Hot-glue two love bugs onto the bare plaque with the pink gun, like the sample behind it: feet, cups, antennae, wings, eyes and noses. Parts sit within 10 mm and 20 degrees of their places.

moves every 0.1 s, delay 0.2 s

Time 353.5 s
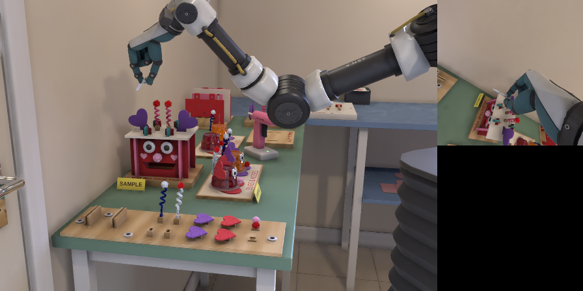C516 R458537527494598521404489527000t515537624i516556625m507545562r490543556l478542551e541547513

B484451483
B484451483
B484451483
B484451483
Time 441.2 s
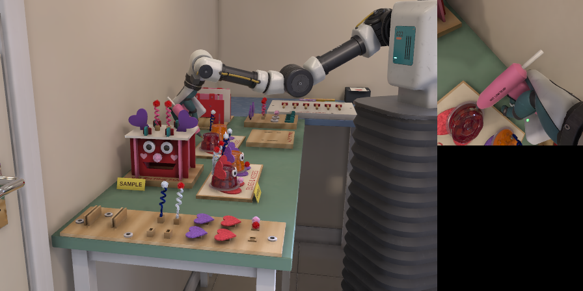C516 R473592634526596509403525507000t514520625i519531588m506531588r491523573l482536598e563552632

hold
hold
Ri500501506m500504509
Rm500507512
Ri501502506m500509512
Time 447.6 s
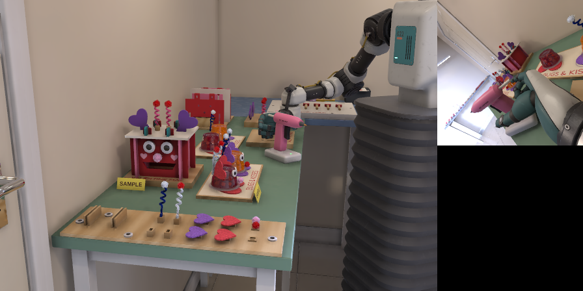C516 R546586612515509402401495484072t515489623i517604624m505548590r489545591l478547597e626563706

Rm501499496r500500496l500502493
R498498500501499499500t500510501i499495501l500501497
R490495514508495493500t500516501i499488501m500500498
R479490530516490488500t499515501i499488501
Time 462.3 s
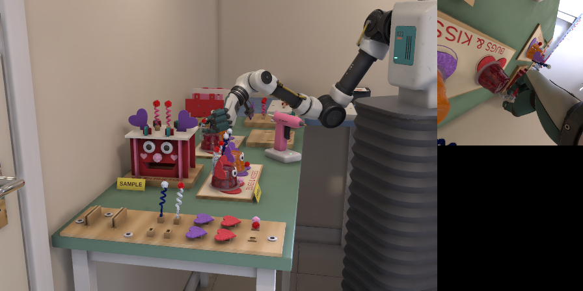C516 R489588619407535485529541414009t515530625i515564626m507544571r490540563l478540557e598583661

hold
Rm500500501
Rm500500501l501500501
hold
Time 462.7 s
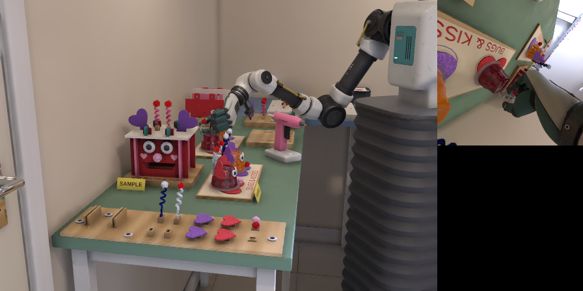C516 R489588619407535485529541414010t515529625i515564626m506544573r490540566l478539559e598583661

hold
Rt500506500i500494500
hold
Rt500506500i500494500
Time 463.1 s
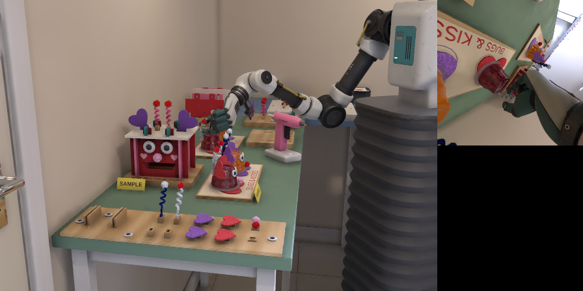C516 R489588619407535485529541414010t515529625i515564626m506544574r490540566l479539560e598583661

Rt500506500i501494500
Rt500505500i501494500
Rt500506500i501494500
Rt501504498i501495498m500500499l500500499
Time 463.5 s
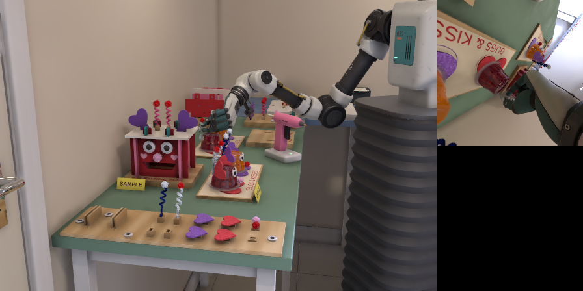C516 R489588619407535485529541414000t515536625i516557626m506544574r490540566l479539560e598583661

Rt501505498i501495498m500500497r500500497l500500498
Rt501508498i501492498l500500497
Rm500500497r500500497
Rm500500497r500501498l500501498
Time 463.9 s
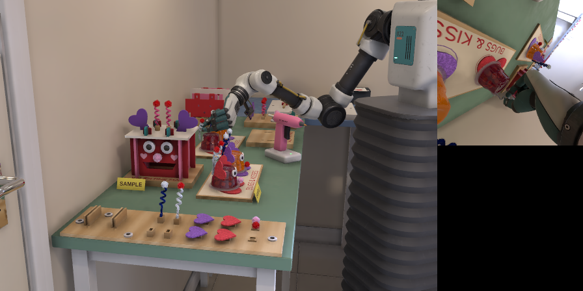C516 R489588619407535485529541414000t515537625i516555626m506544573r490540565l479539559e598583661

Ri501494498r500501498l500501498
Rt500506498i501493498m500500498r500501498
Rt500507498m500500498r500501498l500500499
Rt500508497i501492497m500500498r500501498l500500498
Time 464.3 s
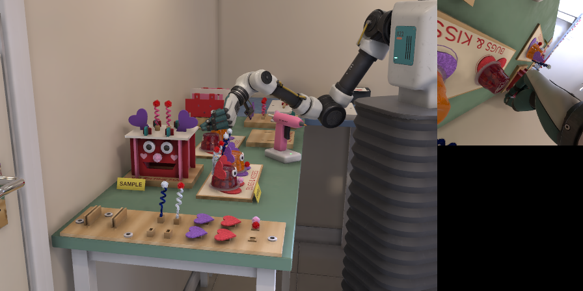C516 R489588619407535485529541414000t515541625i517552626m506544569r490541562l479540556e598583661

Rt501508497m500501498r499501498
Rt501506498i501494498m500501498r499500498l500501498
Rt501505499i501495499m500500499r500500499l501500500
Rt500504499m500499501r500500501
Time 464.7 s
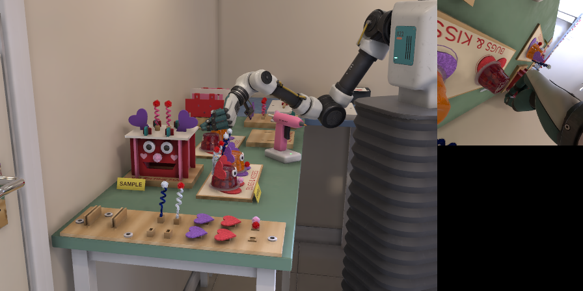C516 R489588619407535485529541414000t515541624i517552626m506544566r490542559l478540553e598583661

Rl500500501
Rt500504498i500497499m500500502r500499502l500500502
Ri500498499m500500503r500499502l500499502
Rm500500503r500499503l501499502
Rt501504499i501499500
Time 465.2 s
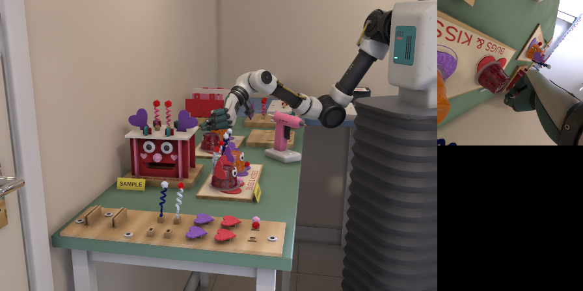C516 R489588619407535485529541414000t515540625i517551625m506544567r490542560l478541554e598583661

Rt500504499i501500500m500500502r500500502l500500502
Rt500505499m500500502
R501496499t500506498i500497499m500500501
R501486499t500501499i499502500m500500501
R501475500t500492499i498511501m500500502r500500502l501500501
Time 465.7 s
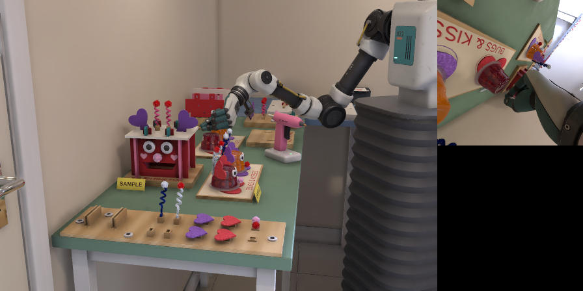C516 R489588619407535485529541414000t515539625i518550625m506544571r490541563l478540557e598583661

R502471502499500498500t500487500i498518501m500500503l501500502
R503474506498500494500t500488500i498519501
R505479515497500487500i499510499r500499501
R507480524496500480500t500498500
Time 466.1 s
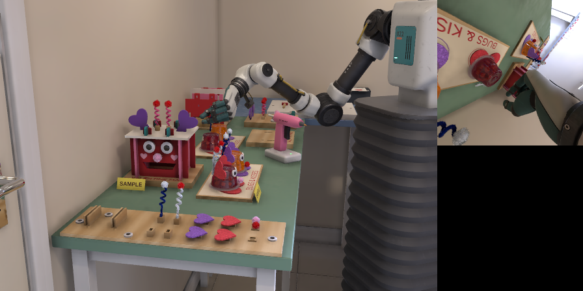C516 R489580619408536485530540414007t514530624i516562627m506544574r490541565l479539559e596582662

R513476534496501473500i500500499
R518470540497502469500
R522466542500503471500
R523469538502503475500
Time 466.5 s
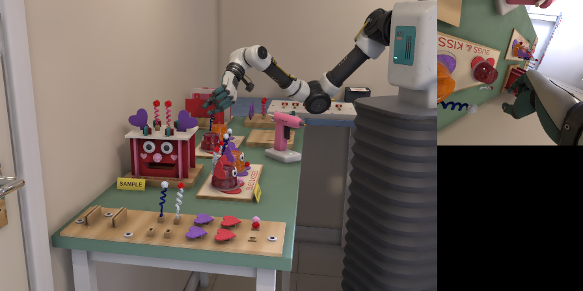C516 R492573629421559483538527412014t514526624i515567626m506544575r490540566l479539559e589573674

R519479530503502482500
R514489522502501488500
R508497511t501501500
hold
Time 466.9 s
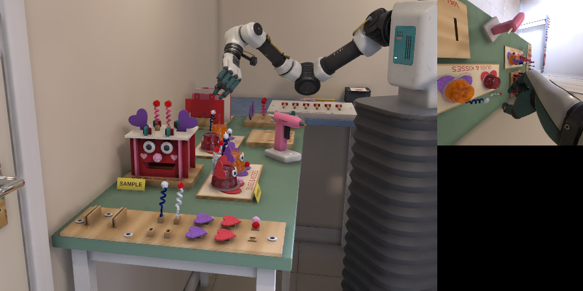C516 R501565643442580487542516411014t514526624i515567625m506544575r490540566l479539559e583558688

hold
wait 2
B500500501
B501497508
B504493523
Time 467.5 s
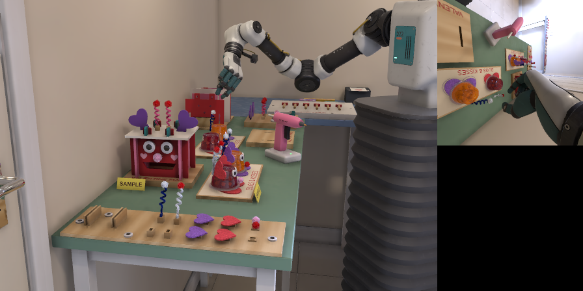C516 R502565645444582488542516411014t515527624i515567625m506544575r490540566l479539559e583555691

R500499500 B507488540
B510484554
B511481565
B513479572
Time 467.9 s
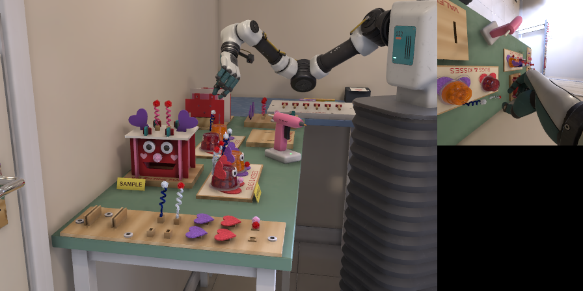C516 R498564638444582484547516413014t515527624i515567625m506544575r490540566l479539559e576555689

B513479574
B513479572
B511482565
B509484555
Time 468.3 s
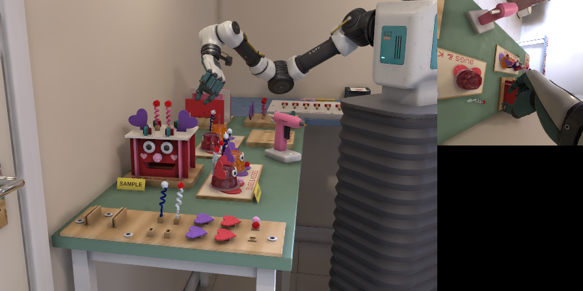C516 R486565614449582474563515424014t515527624i515567625m506544575r490540566l479539559e553555678

B507488540
B504493523
hold
hold
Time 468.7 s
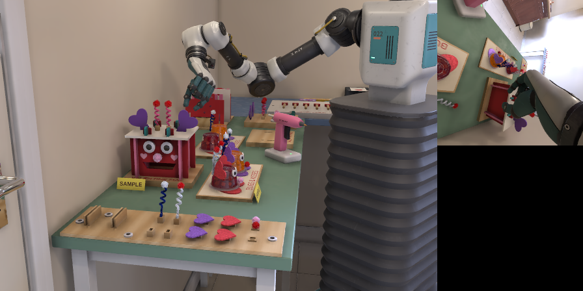C516 R480565591454582466575516435014t515527624i515567625m506544575r490540566l479539559e536555666

hold
hold
hold
hold
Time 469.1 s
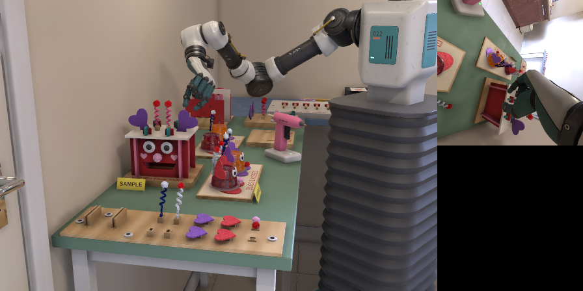C516 R480565589454582466576516436014t515527624i515567625m506544575r490540566l479539559e535555665

hold
hold
hold
R499509509501502497500
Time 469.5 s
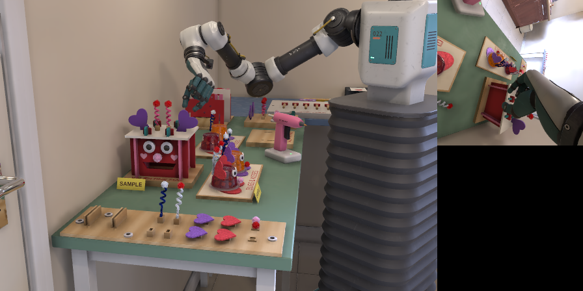C516 R479565590454582465576515436014t515527624i515567625m506544575r490540566l479539559e535555665

R495522519501505493500
R490538531502509489500
R487545537502511487500
R487549540503511486500
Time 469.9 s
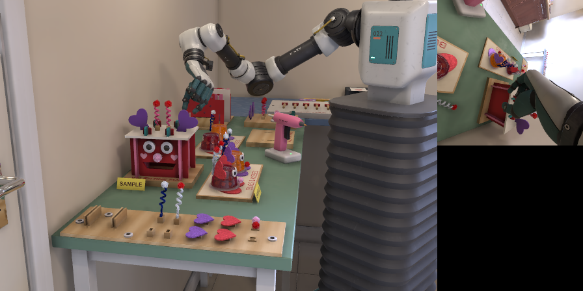C516 R479569593456584467574513434014t515527624i515567625m506544575r490540566l479539559e535555668

R488546538503510487500
R491536530503508490500
R494525520502506493500
R498512510501503496500
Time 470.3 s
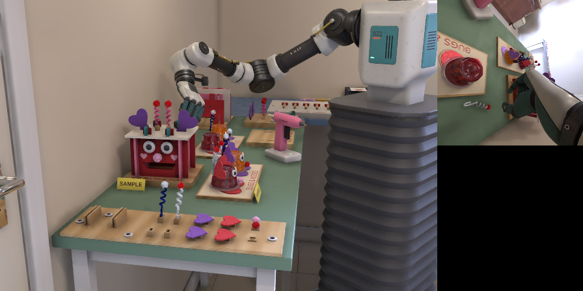C516 R474587607468591475566503425014t515527624i515567625m506544575r490540566l479539559e538554675

hold
hold
hold
hold
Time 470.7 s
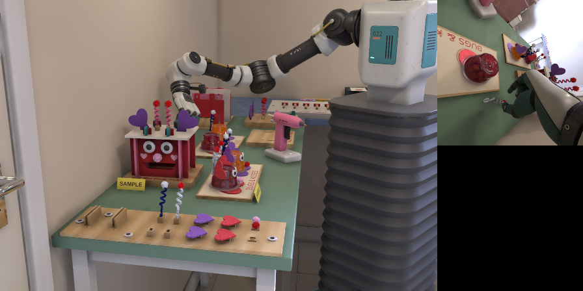C516 R472594613473594478562500422014t515527624i515567625m506544575r490540566l479539559e538554674

R498507497
R495516494
R494525492
R494525493
R496521495
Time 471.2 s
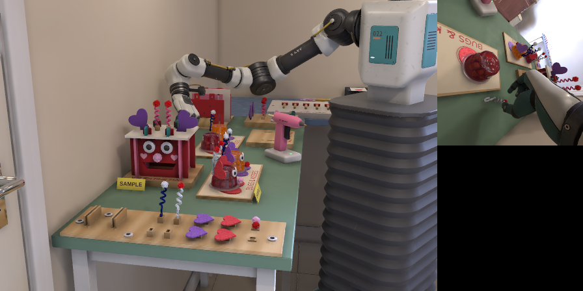C516 R471599612473594478562500422014t515527624i515567625m506544575r490540566l479539559e538557669

R497513496
R499505498
hold
hold
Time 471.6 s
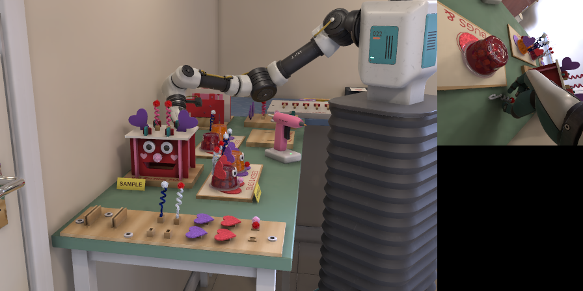C516 R469606610474594479562500422014t515527624i515567625m506544575r490540566l479539559e538560664

Rt500503499i500498499m500500499
Rt500505499i500495499m500500497r500501498l500500498
R502497500r500500497
R502490500t500504499i500496499m500500497r500500497l500500497
R502483500t500501501i500498501m500500502r500500502l500499502
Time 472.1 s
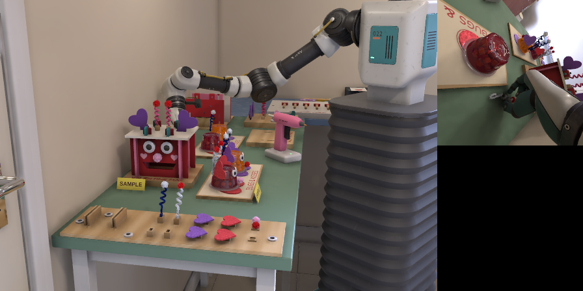C516 R468606610473594479562500422009t515530623i516564625m506544573r490540565l479540558e538560664

R501485500
R501492500t500501501i500498501
Rt500503500i501495500
Rt500504500i501495500
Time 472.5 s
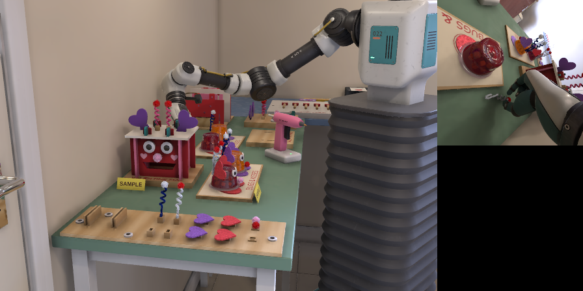C516 R468602610473594479562500422005t515532624i516561626m506544574r490540566l478539560e538559665

Rt499504500i500495500
Rt500504500i500495500
Rt500504500i500495500
Rt500493500i499504500
